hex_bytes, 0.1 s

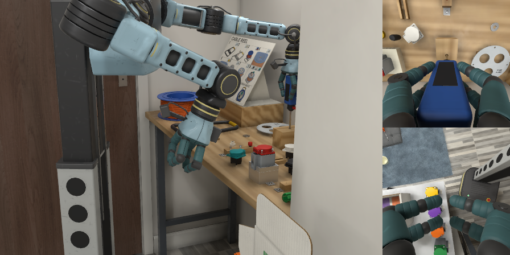R -36 379 981, -43 90 -8, -17 0 98, 9, tips 19 -13 109, 19 12 109, -19 13 109, -19 -13 109. L 368 371 1735, 0 100 0, -36 0 93, 33, tips 19 24 130, 19 -25 131, -19 -26 131, -19 26 131. Base. Camera 575, 0 28 96, 100 1 0

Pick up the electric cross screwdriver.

800800800800800800EC28008008008008008008008008008008008008647977638017FD838D697F77F180080081B7F380081B7F38007E67F3800800800
